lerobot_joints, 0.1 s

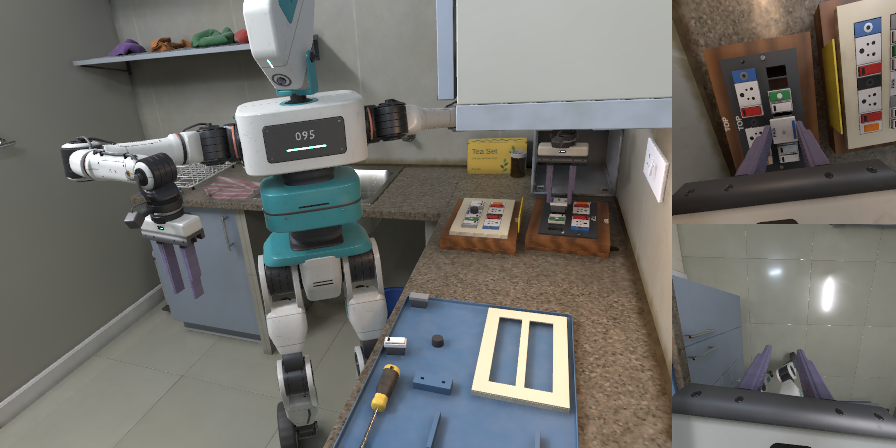R joints 106 63 -101 111 98 -91 -95, 420 -301 174, 0 0 -100, -61 -79 0, 46. L joints 106 126 -97 80 80 -94 100, 85 732 96, 0 0 -100, -56 -83 -1, 44. Torso joints 383. Base. Camera 1340 -59 666, -92 8 -39, 14 98 -11
{"right_j1.pos": 105.8, "right_j2.pos": 63.3, "right_j3.pos": -100.7, "right_j4.pos": 111.2, "right_j5.pos": 98.0, "right_j6.pos": -90.6, "right_j7.pos": -95.3, "right_grip.pos": 36, "left_j1.pos": 106.2, "left_j2.pos": 126.5, "left_j3.pos": -97.4, "left_j4.pos": 80.5, "left_j5.pos": 79.5, "left_j6.pos": -93.7, "left_j7.pos": 100.3, "left_grip.pos": 34, "t1.pos": 382.6, "forward.pos": 0.0, "left.pos": 0.0, "turn_left.pos": 0.0}

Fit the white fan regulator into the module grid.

{"right_j1.pos": 105.8, "right_j2.pos": 63.2, "right_j3.pos": -100.7, "right_j4.pos": 111.2, "right_j5.pos": 98.0, "right_j6.pos": -90.6, "right_j7.pos": -95.3, "right_grip.pos": 36, "left_j1.pos": 106.6, "left_j2.pos": 126.5, "left_j3.pos": -98.6, "left_j4.pos": 80.3, "left_j5.pos": 79.5, "left_j6.pos": -92.8, "left_j7.pos": 100.4, "left_grip.pos": 26, "t1.pos": 382.6, "forward.pos": 0.0, "left.pos": 0.0, "turn_left.pos": 0.0}
